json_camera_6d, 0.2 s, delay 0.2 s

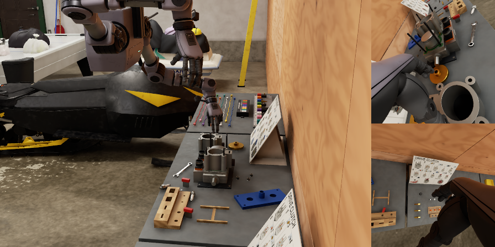R -4 -166 1373, -33 75 57, 62 63 -46, 96, tips 15 -12 123, 26 105 124, 5 106 125, -16 106 122, -40 102 103. L 150 23 2381, 3 94 33, -24 -32 92, 96, tips 15 12 123, 26 -106 124, 5 -106 125, -11 -41 66, -27 -38 59. Base. Camera 1753, -2 -94 -33
{"right": {"position": [-0.004, -0.166, 1.373], "rotation": [0.707, -0.205, 0.677, 0.624, 0.632, -0.460], "gripper": 0.096, "thumb": [0.015, -0.012, 0.123], "index": [0.026, 0.105, 0.124], "middle": [0.005, 0.106, 0.125], "ring": [-0.016, 0.106, 0.122], "little": [-0.040, 0.102, 0.103]}, "left": {"position": [0.150, 0.023, 2.381], "rotation": [-0.971, 0.107, -0.213, -0.236, -0.316, 0.919], "gripper": 0.096, "thumb": [0.015, 0.012, 0.123], "index": [0.026, -0.106, 0.124], "middle": [0.005, -0.106, 0.125], "ring": [-0.011, -0.041, 0.066], "little": [-0.027, -0.038, 0.059]}, "base": [0.000, 0.000, 0.000]}

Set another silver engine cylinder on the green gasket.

{"right": {"position": [-0.004, -0.166, 1.373], "rotation": [0.707, -0.205, 0.677, 0.623, 0.632, -0.460], "gripper": 0.096, "thumb": [0.015, -0.012, 0.123], "index": [0.026, 0.105, 0.124], "middle": [0.005, 0.106, 0.125], "ring": [-0.016, 0.106, 0.122], "little": [-0.040, 0.102, 0.103]}, "left": {"position": [0.141, 0.037, 2.393], "rotation": [-0.989, -0.029, 0.144, 0.145, -0.337, 0.930], "gripper": 0.096, "thumb": [0.016, 0.013, 0.123], "index": [0.026, -0.106, 0.124], "middle": [0.005, -0.106, 0.125], "ring": [-0.012, -0.041, 0.065], "little": [-0.027, -0.038, 0.059]}, "base": [0.000, 0.000, 0.000]}
